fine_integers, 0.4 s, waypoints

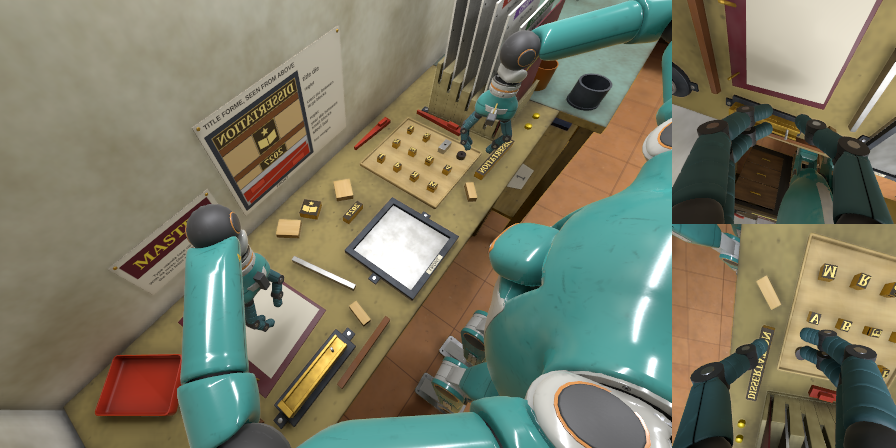R 354 -323 122, -3 14 -99, 97 26 1, 35, tips 0 -27 145, 12 26 146, -12 26 146. L 463 333 142, -25 9 -96, 25 -96 -16, 24, tips 0 21 146, 12 -20 146, -12 -20 146. Base. Camera 214 351 740, 39 -35 -85, -76 -64 -8
35372,-32277,12174,-18437,-24011,-1462,3530,0,-2684,14520,1152,2556,14636,-1151,2557,14636,46289,33320,14200,-29649,-4025,3615,2437,0,2111,14589,1152,-2036,14618,-1151,-2036,14618,0,0,0

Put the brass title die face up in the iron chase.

33374,-39526,8223,-21019,-21636,-1724,3615,0,-2726,14529,1152,2604,14646,-1152,2605,14646,45919,43458,10093,-29165,-2904,2478,2506,0,2180,14544,1152,-2058,14621,-1151,-2058,14620,2,-13,1
